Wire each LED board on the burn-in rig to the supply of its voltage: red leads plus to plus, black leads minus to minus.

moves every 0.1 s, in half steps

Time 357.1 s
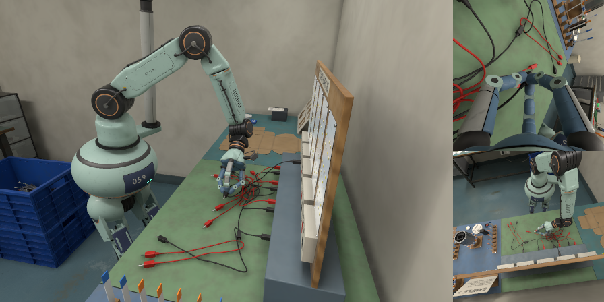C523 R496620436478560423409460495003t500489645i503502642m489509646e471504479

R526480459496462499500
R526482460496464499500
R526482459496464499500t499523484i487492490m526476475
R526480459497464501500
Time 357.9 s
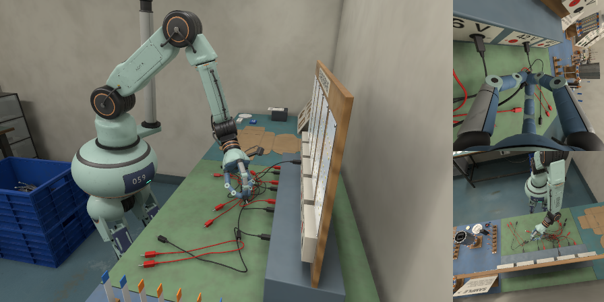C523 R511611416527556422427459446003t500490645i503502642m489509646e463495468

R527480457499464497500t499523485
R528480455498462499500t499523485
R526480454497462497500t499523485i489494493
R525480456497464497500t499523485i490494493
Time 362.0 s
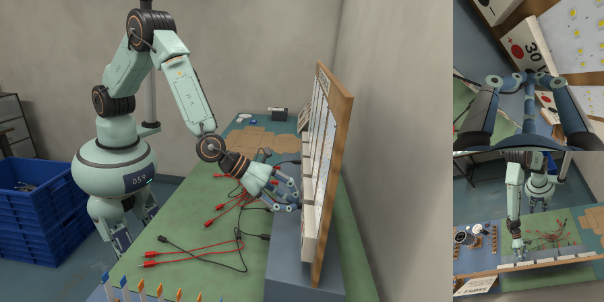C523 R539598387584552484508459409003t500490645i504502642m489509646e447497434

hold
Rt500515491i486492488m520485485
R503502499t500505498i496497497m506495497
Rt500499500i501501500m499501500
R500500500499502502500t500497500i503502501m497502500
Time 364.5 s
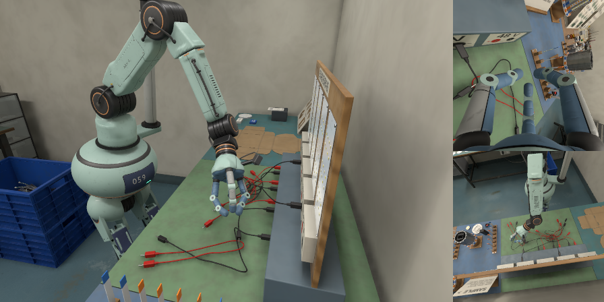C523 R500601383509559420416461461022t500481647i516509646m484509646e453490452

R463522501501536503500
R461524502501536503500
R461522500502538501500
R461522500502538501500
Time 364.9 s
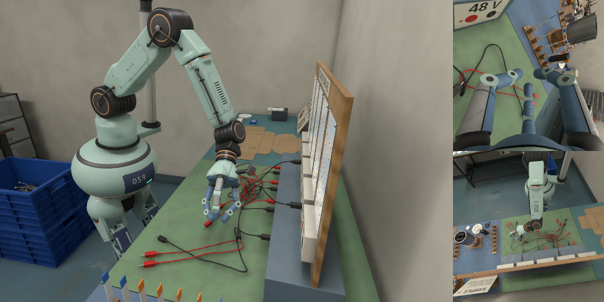C523 R490606384487560421410460485022t500481647i516509646m484509646e457495451

R461524502502538501500
R461524500500536500500
R461524500502536501500
R461524500502538501500
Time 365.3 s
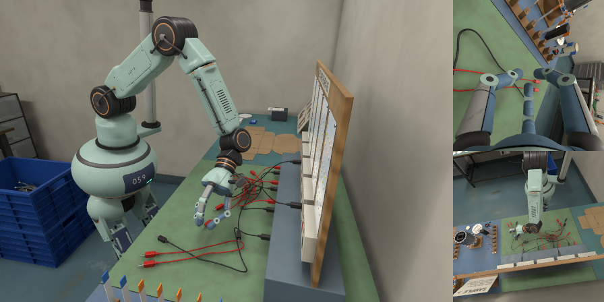C523 R481611384465561428409460510022t500481647i516509646m484509646e460501448

R461524502502538501500
R461526502503536499500
R461524500501536498500
R464526499500536500500
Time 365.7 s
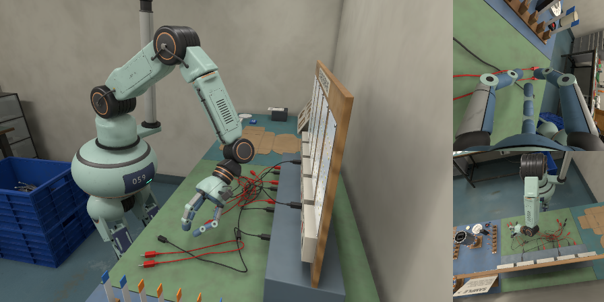C523 R471618385445562444416461538022t500481647i516509646m484509646e462507444

R464526499502536501500
R464526499503536499500
R464526499503538499500
R468524499500538500500
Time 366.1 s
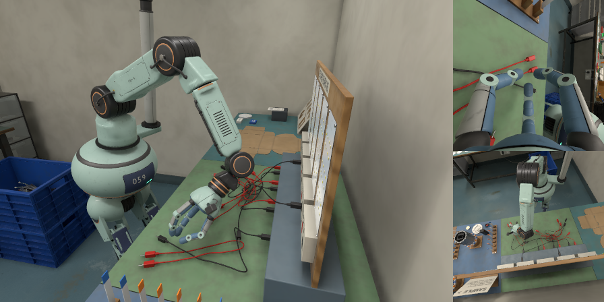C523 R462623385432563462430460559022t500481647i516509646m484509646e462513437

R475520497500536500500
R482516497501536498500
R486514497501536498500
R490512498503534499500
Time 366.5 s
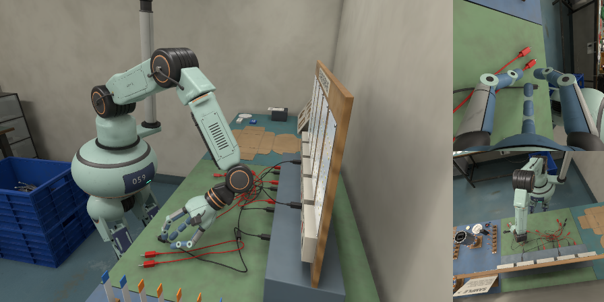C523 R458627386425563482449460576022t500481647i516509646m484509646e461520431

R494506498502522501500
R498502499500508500500
hold
R500500500
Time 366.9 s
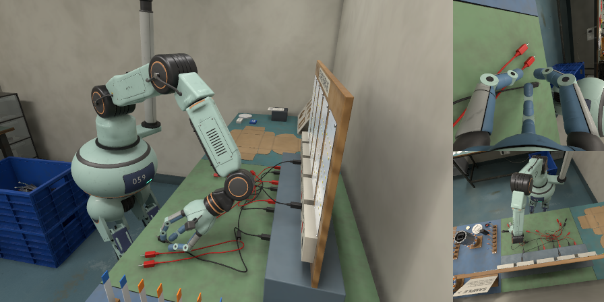C523 R457628386423564490456460581022t500481647i516509646m484509646e460523429

R494502498
R469506492
R445510488500502500500
R449520489
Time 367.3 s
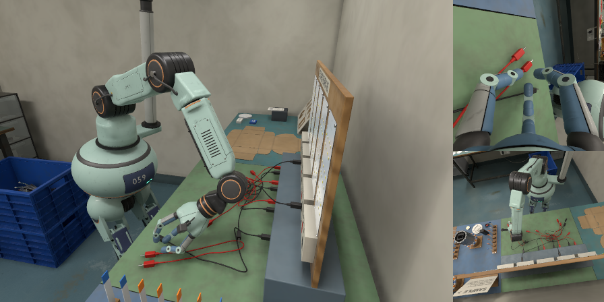C523 R451629384423564491457460581022t500481647i516509646m484509646e458522427

R466528494
R479526499
R484518498
R485512499
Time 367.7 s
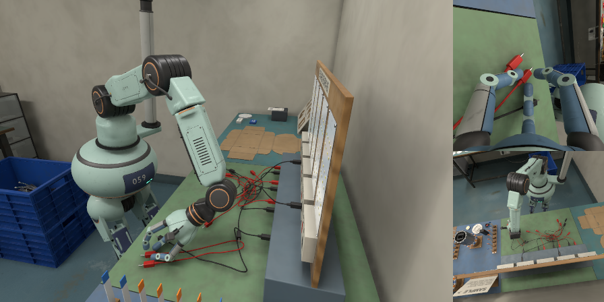C523 R445635383423564491457460581022t500481647i516509646m484509646e456523424

R487508500t500505500i496498500m504498500
R494506500
R498506499t500505500i496498500m504498500
R500506500t500503500i496498500m502499500
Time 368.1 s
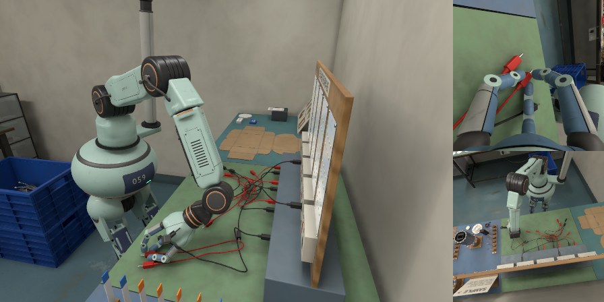C523 R443636383423564491457460581015t500485647i514508647m486508647e456524424

R500506500t500499500i496498500m499500500
Rt500502499i498499499m503497498
Rt500505497i494496496m509493495
Rt500509496i490494493m514490492
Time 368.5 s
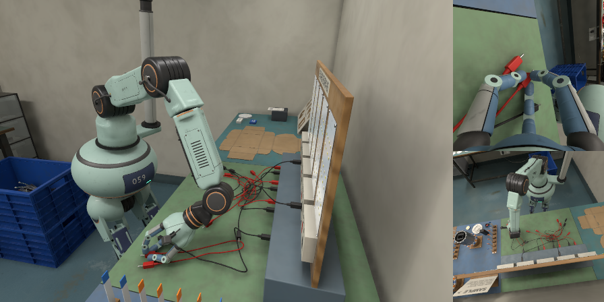C523 R443636383423564490457460581011t500487646i510506646m487509647e456524423

Rt500509496i490494493m514490492
R501496503t500509496i493496496m512489492
R504488501
R508478501t500508497i497499499m509490494
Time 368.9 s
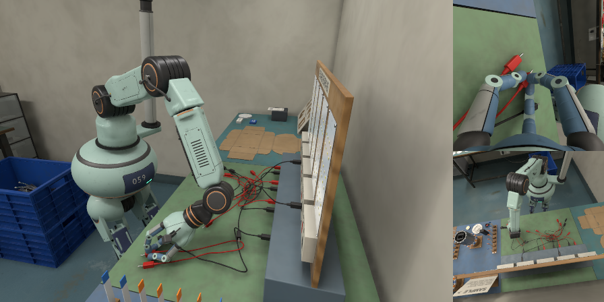C523 R443636383423564491457460581005t500488646i504502642m489509646e456524424

R508472501t500506497i501501501m508491495
R506480502
Rm508491495
hold
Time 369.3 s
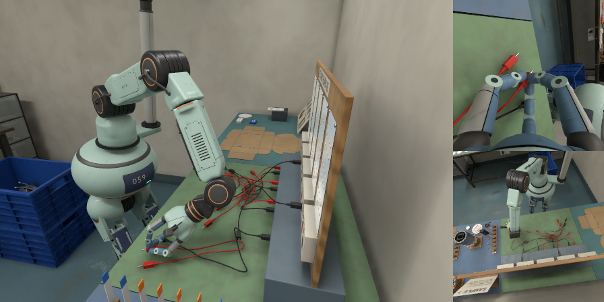C523 R445631383423564491457460581006t500488646i505503643m488509646e456521425

hold
hold
R505496504500484500500t500511494i494497496m513487491
R510492508499468502500t500516491i488494491m518484486
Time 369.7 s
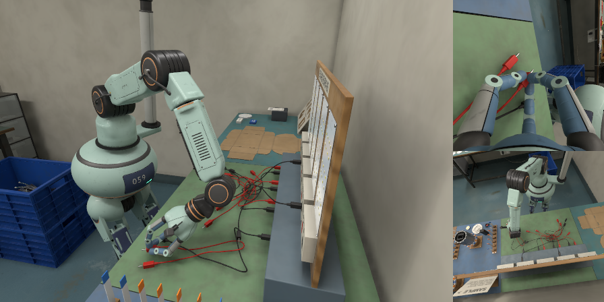C523 R445631383424564487453460579006t500488646i505503643m488509646e456520426

R517488513499462502500m518483486
R527490514499462502500t500516491i490494493m519483485
R532488516497462501500
R536488518497462501500i492495495
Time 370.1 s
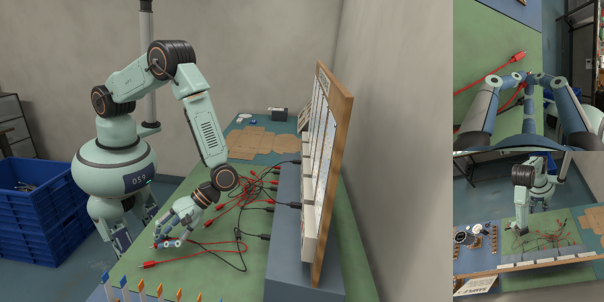C523 R450629386430562465433460563003t500488646i502502641m488508646e459514434

R540486519500462500500
R540486519500464500500
R540484517497462501500m519482485
R540484517497462501500
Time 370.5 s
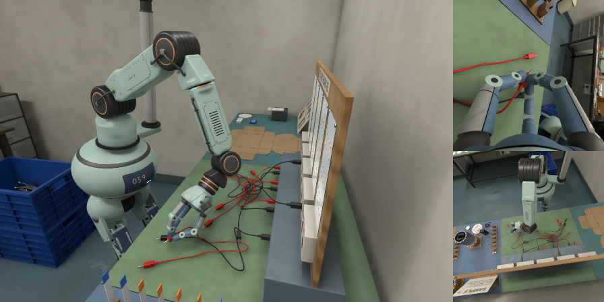C523 R459625389443561446418460541003t500488646i502502641m488508646e462509442

R542482518498462499500
R541482515497462501500i493496496
R539484515497464501500
R539484515498464499500
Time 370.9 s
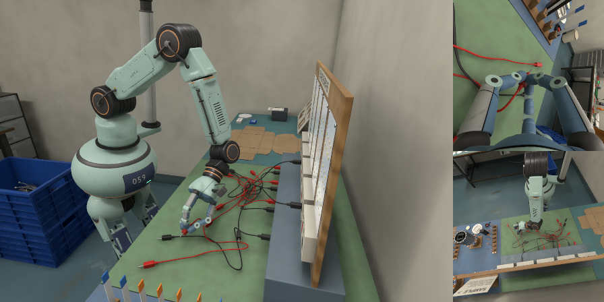C523 R469622392460560431410460517003t500488646i502501641m488508646e462504449

R540484513498462499500
R540484513497462501500t499517490i494496496m518481485
R540484513497462501500
R542484514498462499500t499517490i495497497
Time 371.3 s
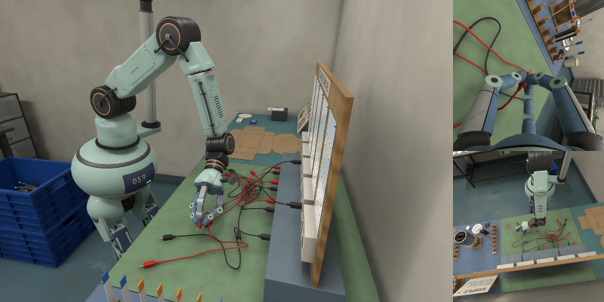C523 R479618395481559421409460491003t500488646i502501641m488507646e461499454

R541486511498462499500
R541484511498462499500
R539486510498464499500t499518489m519481483
R541488511498462499500t499517490i496497498m518481485
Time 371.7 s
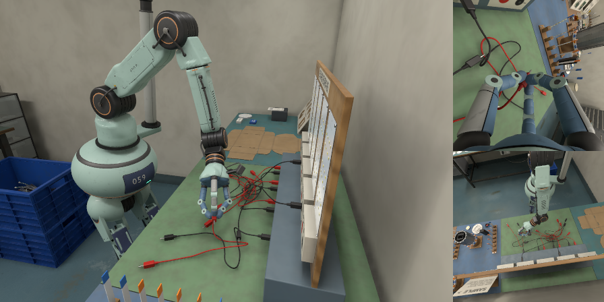C523 R487615397502558418414460470003t500488646i502501641m488507646e460495456

R543490510498462499500t499518490i497497498
R541492509497462497500t499520488i494496496m521480482
R542494507497462497500t499522486i492494494m524478479
R542496507498462499500t499524484i489493492m526477476
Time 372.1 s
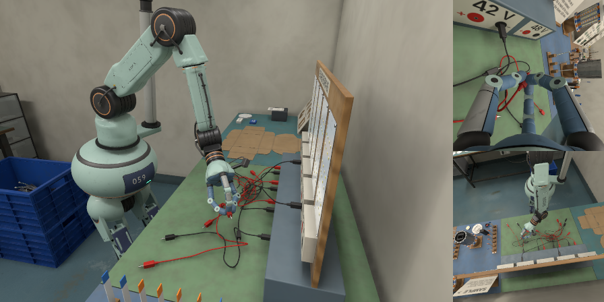C523 R498613400526556421425460447003t500488646i502501641m488507646e458494455

R542500507498462499500t499524484i490493492
R543506505499462497500t499524485i490493493
R543514505499462497500t499523485
R539520504499462497500t499523485m526477475
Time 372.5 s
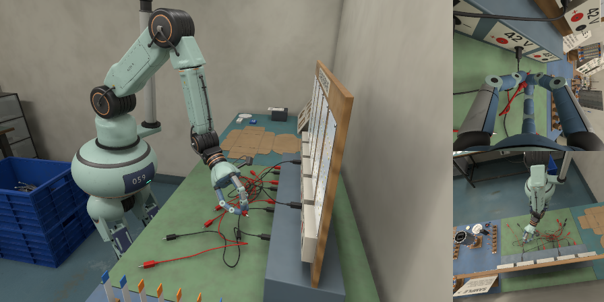C523 R509614402550555433446459427003t500488646i502501641m488507646e457495452

R533528502499462497500t499523485
R528532500499462497500t499523485i491494493
R522536500499460497500t499523485m526476475
R516534497499460497500t499523485i492494494
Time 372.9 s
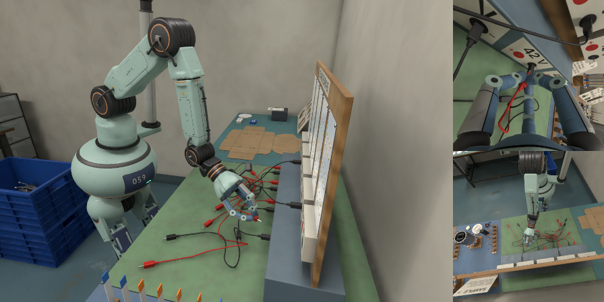C523 R516621403568553449468459415003t500488646i502501641m488507646e458502443

R510530495500462496500t499523485
R507526494500462496500t499523485
R507520494499462497500t498523485
R505516493499464497500t498523485
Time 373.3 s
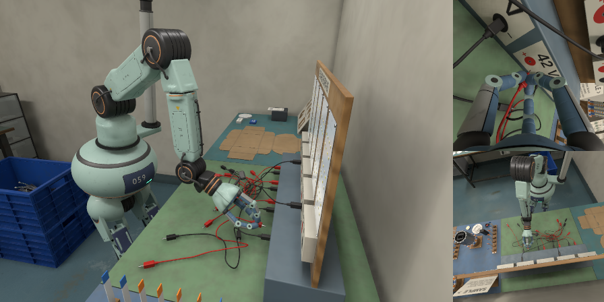C523 R518626403579551467489459410003t500488646i502501641m488507646e455508433

R502508494499476497500t498523485i493494495
Rt500522486i483490485m528483478
Rt500520488i485492488m525485481
Rt500516492i490494493m520487487
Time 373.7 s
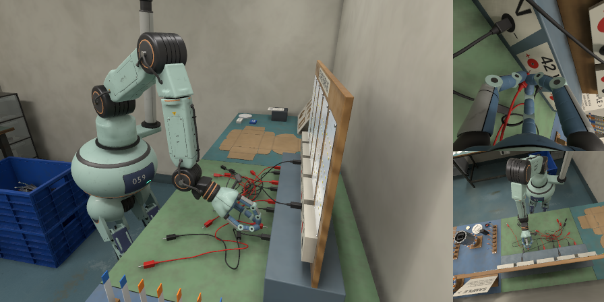C523 R519627403584550478502458409002t500489645i502501641m489508646e454510429

hold
hold
hold
hold
Rt500515492i491495494m518487488
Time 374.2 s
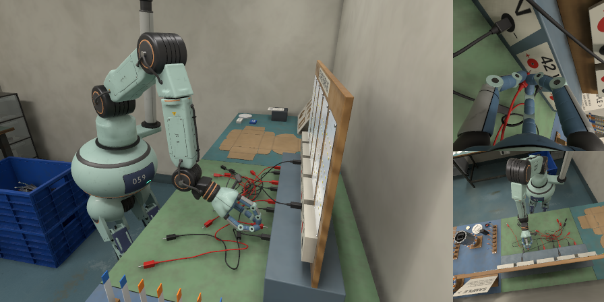C523 R519627403584550478501458409003t500489646i502502642m489509646e454510429

Ri492495494
Rt500514493m517488489
R501500503499500497500i493495495
R504502508498500493500
R508502507499500491500t500513493m516488490
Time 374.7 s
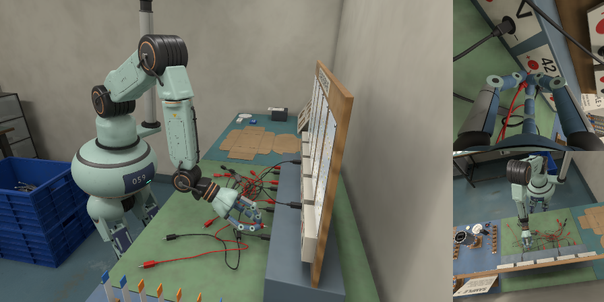C523 R520627404585547478500457409003t500489646i502502642m489509646e454511429

R515500501i494496495
R518500496t500517491i489493492m520485486
R517500496t500518490i488493491m522485485
R517502496
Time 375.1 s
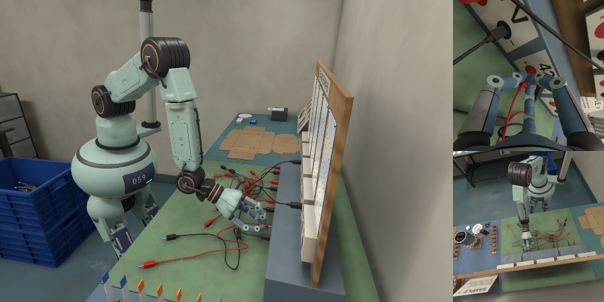C523 R523627403586546478500457410003t500489646i502502642m489509646e456513430

R519502494
R524502494t500518489i487492490m523484483
R526504493t500521487i485490487m526482480
R524502492t500523485i483489485m529481477
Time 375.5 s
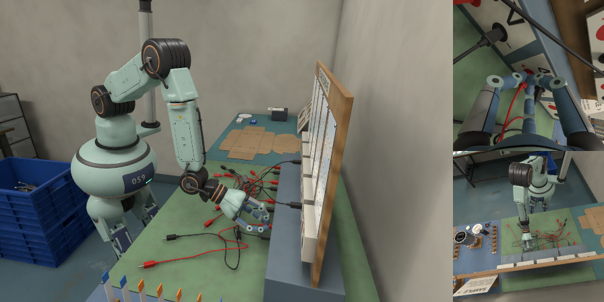C523 R526627402586546478499458409002t500489646i501502641m489509646e456514430

R522504493t500524485i481489484m530481476
R510504497
R501504498
R498504499
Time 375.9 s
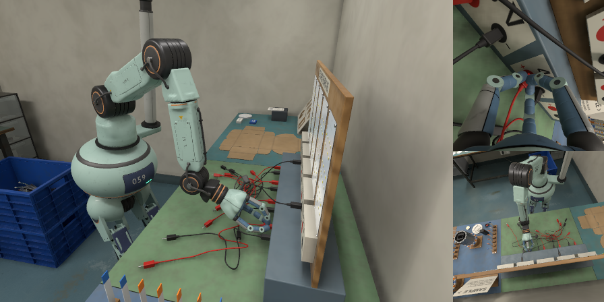C523 R526627403586546478499457410002t500489646i502502641m489509646e457514430

hold
R500502500
hold
Ri481488483m529479476
R501502498t500512493i490493492m516489490
R503502499t500501500i499500500m501500500
Rt500498500i502501500m498501500
Rt500496500i504502501m497502500
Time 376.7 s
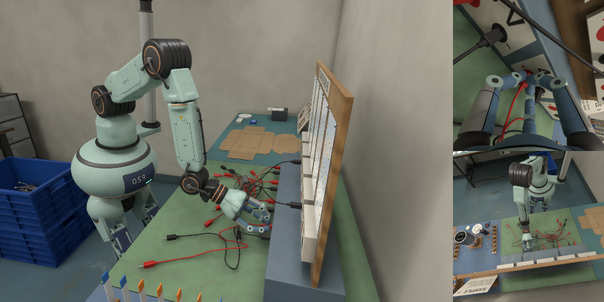C523 R526628403586546478499457410005t500488647i502502641m488511647e457514430

R496496499499492502500t500490499i512507502m491503499
R487486501499476502500t500488500i516509504m490503500
R478474509499466502500t500492500i513507504m493501500
R470466518501462503500i508504503m498499501
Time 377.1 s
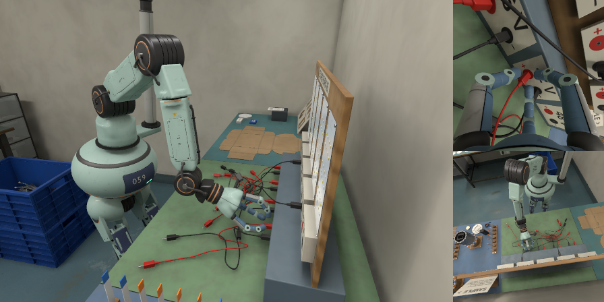C523 R524625404588547490513457411028t500477646i516510645m479513646e452511427

R464464527501460503500m501498500
R463466535501460503500i502501501
R465468542501462503500t500504501i498498501m504497500
R465472549499460504500
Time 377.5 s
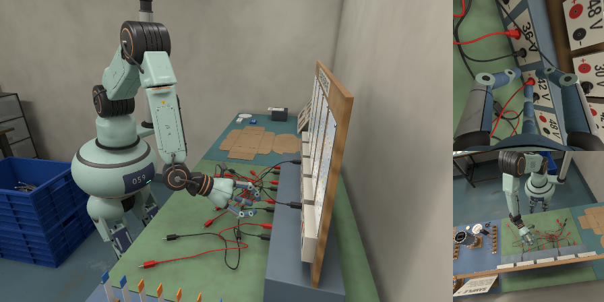C523 R515616413585549518542457420027t500478647i518511647m481511647e445504425

R468480552499460504500t500502500i500499500m501499500
R471484553501460503500t500505498i493496497m507496497
R474490558501460503500t500501500i499500500m501500500
R477494562499460502500
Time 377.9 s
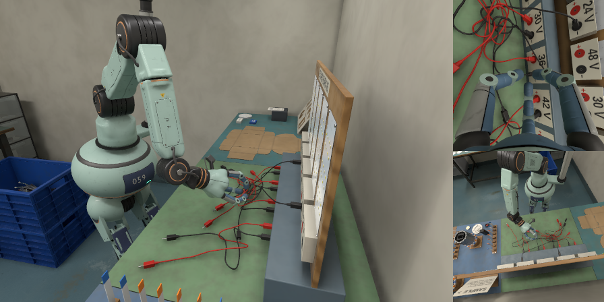C523 R508614426575551541564458435019t500482646i515508646m485509646e442501426

R479498562499460502500
R481502561499460502500
R485506563497460501500
R487508563497460503500
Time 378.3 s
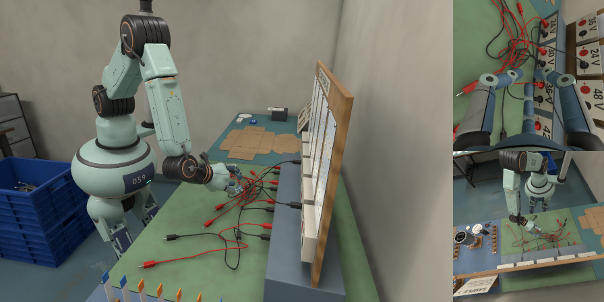C523 R504614440560553561580458458022t500481647i516509647m484510647e444501428

R487510563499462504500
R489512562499462502500
R491514563497462501500
R493516564497462501500
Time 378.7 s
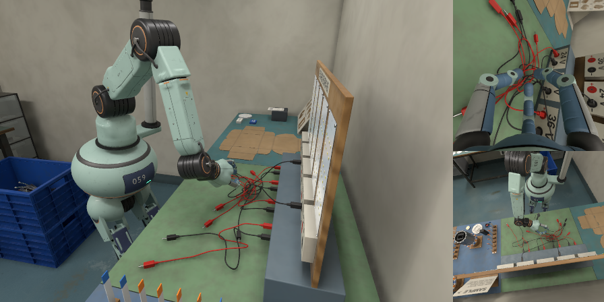C523 R501617455540555574589458483022t500481647i516509647m484510647e450502432

R495516564497462501500
R498516563497462501500
R499518564497462501500
R499518564497462501500
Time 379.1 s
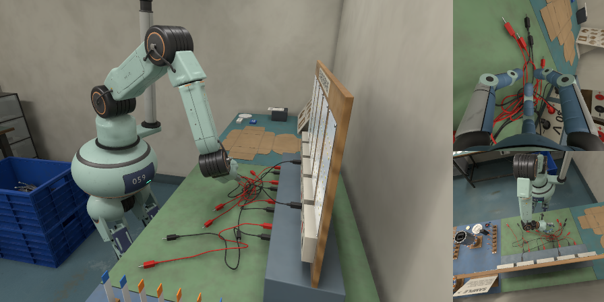C523 R499621467520556580591459507022t500481647i516509647m484510647e457506438

R501516565496462500500
R503516565496462499500
R505516566498462499500
R505514566498464499500
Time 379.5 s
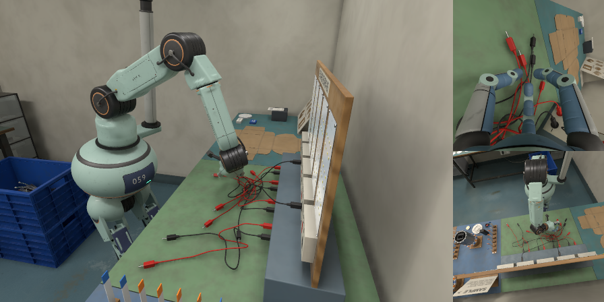C523 R499625483493558581584459537022t500481647i516509647m484510647e465510447

R507512567496462499500
R510510566496462499500
R511508562496464499500
R509506555496464499500
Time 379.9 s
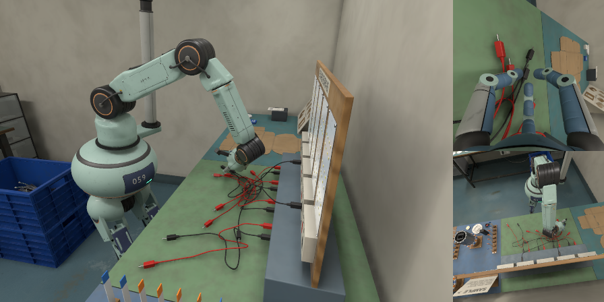C523 R500627496474560575571459557022t500481647i516509647m484510647e472514458

R507504543496462499500
R504508529496462499500
R502508518498472499500
R502504507500488500500
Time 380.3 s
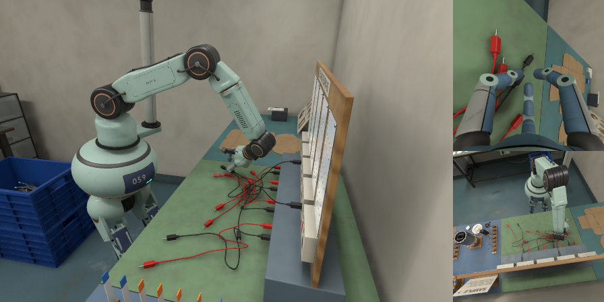C523 R500628503455562564553461575022t500481647i516509647m484510647e477518467

hold
hold
hold
R478506526501494498500
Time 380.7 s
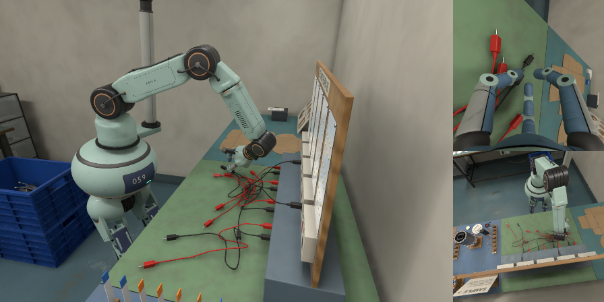C523 R500628503455562564552460576022t500481647i516509647m484510647e477519467

R458514548501488498500
R463524546
R477530528
R485526516
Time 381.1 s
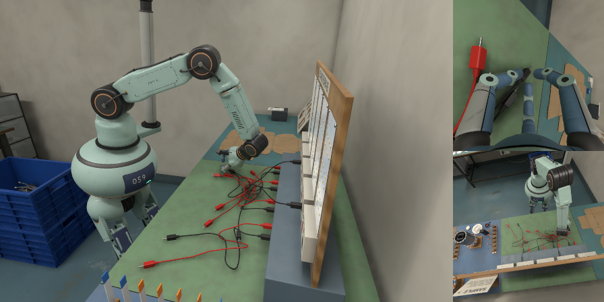C523 R493634511452563562548460578022t500481647i516509647m484510647e478519472

R489518513
R491512512
R495508509t500506500i495497500m505497500
R496508505
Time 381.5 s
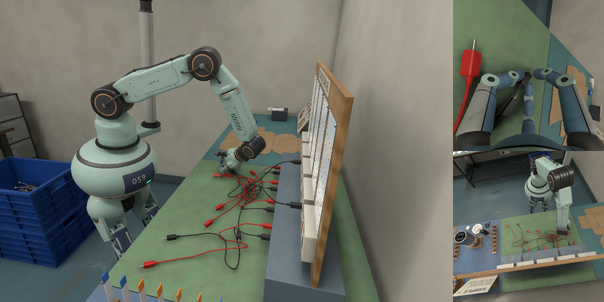C523 R491636513452563562548460578016t500485646i514509647m485509647e478520474

R499508502t500504501
R499508502t500499500i499499499m502498499
R501508503t500502499i495497497m506494496
R501508503t500505497i490494494m511490493
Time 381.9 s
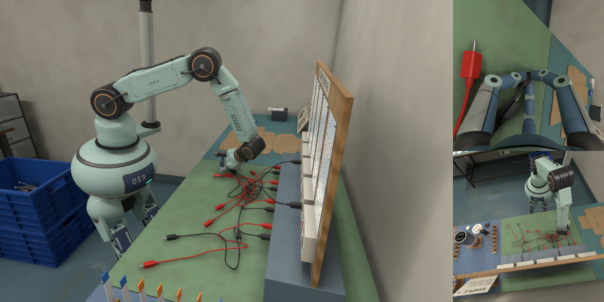C523 R491636513452562562548460578010t500488645i510506645m488510647e479521474

R501508503t500508496i488493493m514488491
hold
hold
R504500501m512488492
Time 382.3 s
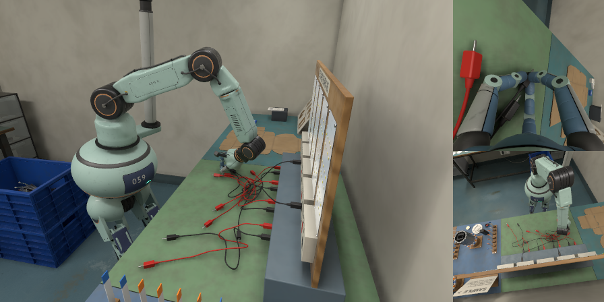C523 R491636513452562562548460578007t500489645i507504644m489510647e479521474

R505492498
R506480496
R505472493t500507497i497499498m510489493
R502480494t500505498i499501500m508490494
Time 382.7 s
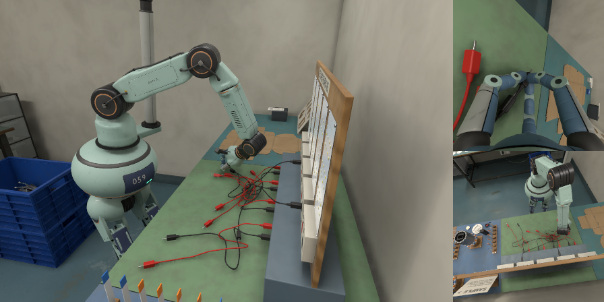C523 R492632512452563562548460578006t500488646i505502643m488509647e478518473

hold
Rt500506497m508490494
hold
hold
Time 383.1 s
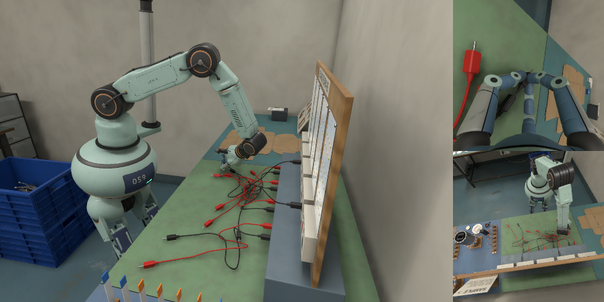C523 R492632512452563562548460578006t500487646i505503643m488508647e477517473

R503494493502514501500t500509496i498499499m510488493
R507486481504530501500t500514492i491495494m516484487
R510482467504536501500t500516491i488493492m519482485
R513480460504536501500
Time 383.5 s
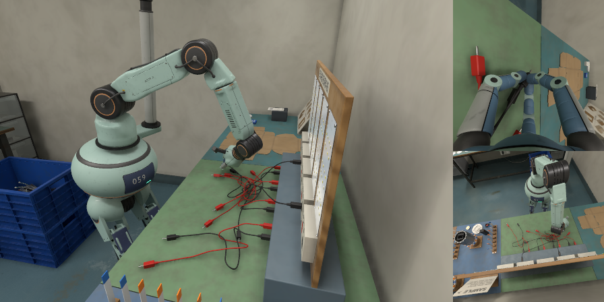C523 R494629508466561572564459565004t500488646i503502642m488508646e475514467

R518478453504536501500t500516491i490494493m519482485
R519476449503536503500i491495494
R520476448504536501500
R520476448504536501500
